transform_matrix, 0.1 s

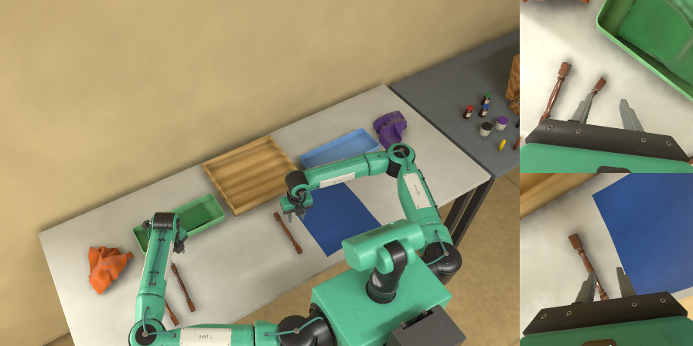R 541 -29 69, 0 -2 -100, -20 -98 2, 38. L 590 434 85, 0 0 -100, 44 -90 0, 51. Base. Camera -326 536 1566, 58 -28 -77, -46 -89 -2
right matrix: 0.980 -0.200 -0.002 0.541 -0.200 -0.980 -0.018 -0.029 0.002 0.018 -1.000 0.069; gripper: 0.038
left matrix: 0.898 0.441 0.005 0.590 0.441 -0.898 -0.001 0.434 0.004 0.003 -1.000 0.085; gripper: 0.051
base: 0.000 0.000 0.000

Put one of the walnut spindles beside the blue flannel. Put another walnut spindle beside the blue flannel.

right matrix: 0.992 -0.123 -0.002 0.539 -0.123 -0.992 -0.006 -0.020 -0.001 0.007 -1.000 0.068
left matrix: 0.953 0.303 -0.002 0.570 0.303 -0.953 0.004 0.440 -0.001 -0.005 -1.000 0.082; gripper: 0.047
